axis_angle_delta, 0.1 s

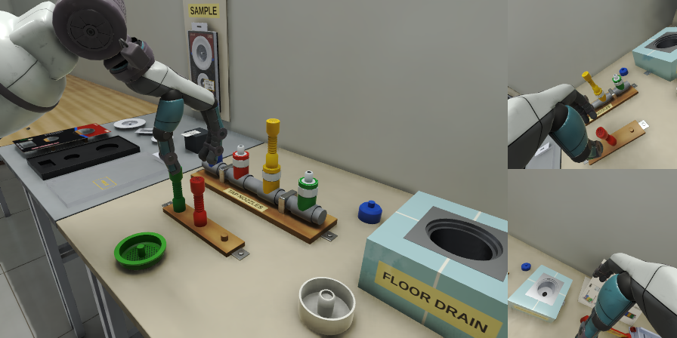R 694 -1 355, 0 0 -100, 100 0 0, 119, tips 21 -14 152, 30 130 154, 6 130 155. L 562 494 147, -1 0 -100, -100 -10 1, 49, tips 21 -23 153, 33 -92 154, 9 -93 154. Base. Camera 311 22 379, 57 69 -43, 77 -64 0

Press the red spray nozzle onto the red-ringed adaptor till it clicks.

right position: 0.0 0.0 0.0
left position: 0.1 -0.1 -0.8; rotation: -0.22 0.93 0.29 0.1; gripper: 4.8; thumb: 0.0 -0.1 0.0
base: 0.0 0.0 0.0
